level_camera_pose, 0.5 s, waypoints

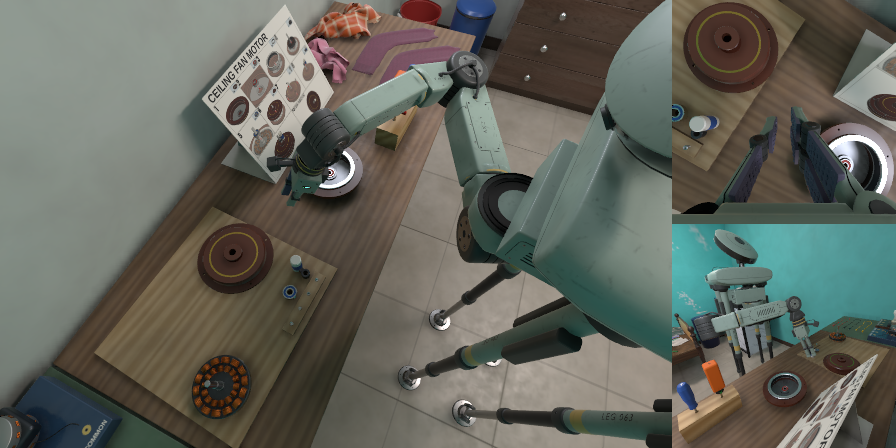R -113 693 447, -37 93 5, -7 -8 99, 17. Base. Camera 1602, -1 88 47, 100 1 0
R472673362463593505493492599017 B500500500

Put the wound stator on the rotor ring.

R448668326430571506497489599017
